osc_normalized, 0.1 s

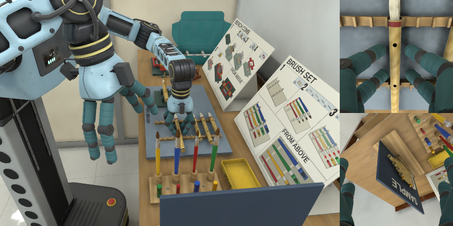R 411 -306 304, 26 0 -97, 33 94 9, 112, tips 19 -66 131, 19 66 131, -19 66 131, -19 -66 131. L 474 58 33, 0 0 -100, 97 25 0, 21, tips 19 17 131, 19 -20 132, -19 -18 132, -19 20 132. Base. Camera 532 -643 583, -11 81 -57, 99 14 2

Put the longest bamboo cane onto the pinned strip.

[-0.003, 0.000, 0.001, 0.000, 0.000, 0.000, -1.00, 0.000, 0.000, 0.000, 0.000, 0.000, 0.000, 0.000, 0.000, 0.000, 0.000, 0.000, 0.000, -0.002, 0.000, 0.001, 0.000, 0.000, 0.000, 0.70, 0.000, 0.000, 0.000, 0.000, 0.000, 0.000, 0.000, 0.000, 0.000, 0.000, 0.000, 0.000, 0.000, 0.000, 0.000]
